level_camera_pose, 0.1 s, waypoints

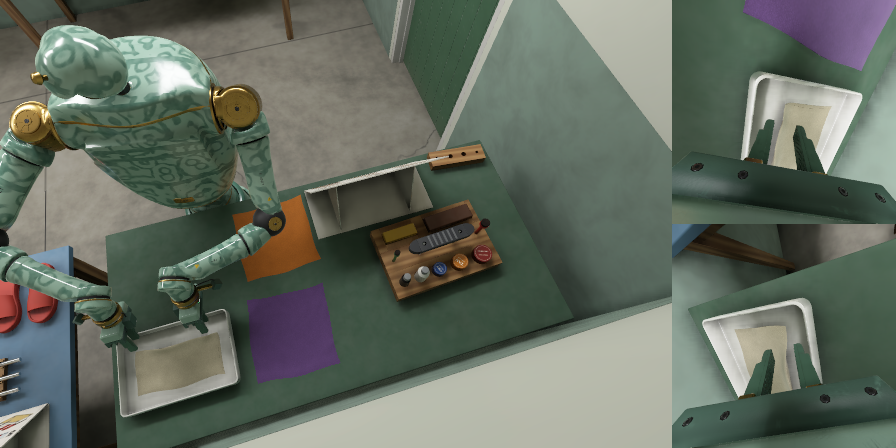R -591 1134 111, 11 91 -40, -25 42 87, 28. L -392 1131 161, 11 91 -40, 25 -42 -87, 28. Base. Camera 2000, 0 92 39, 100 0 0
R352784278511591460475542587028 L402783290511591460525458413028 B500500500

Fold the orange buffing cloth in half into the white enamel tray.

R352777279511591461475540588030 L401777292511591461525459412031 B499500500
